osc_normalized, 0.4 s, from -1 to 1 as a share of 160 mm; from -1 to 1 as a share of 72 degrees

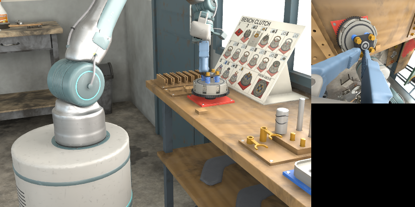R 530 66 107, -25 -35 -90, -55 -72 43, 9. Base. Camera -291 -1059 437, 46 83 -31, 87 -49 -3

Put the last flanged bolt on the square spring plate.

[0.000, 0.000, 0.001, -0.002, 0.003, -0.067, 1.00, 0.000, 0.000, 0.000]
